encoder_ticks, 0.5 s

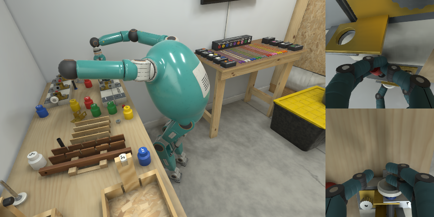R joints 122 36 -87 60 -76 87 4, 615 -46 924, 0 0 -100, -70 -72 0, 19, tips 0 -19 146, 12 18 147, -12 17 147. L joints 117 73 -96 116 -71 29 86, 505 47 917, 19 -67 -72, 89 43 -16, 0, tips 0 7 143, 12 3 140, -12 -18 148. Torso joints 400. Base. Camera -387 948 1443, 36 -73 -57, -92 -40 -7
3439,2452,1063,2728,1184,3043,2092,19,0,-19,146,12,18,147,-12,17,147,3379,2884,955,3366,1243,2377,3031,0,0,7,143,12,3,140,-12,-18,148,400,0,0,2048

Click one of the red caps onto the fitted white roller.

3438,2451,1063,2721,1184,3045,2088,20,0,-19,146,12,18,147,-12,18,147,3378,2887,954,3368,1244,2379,3029,0,0,-9,134,12,6,139,-12,8,137,400,0,0,2048
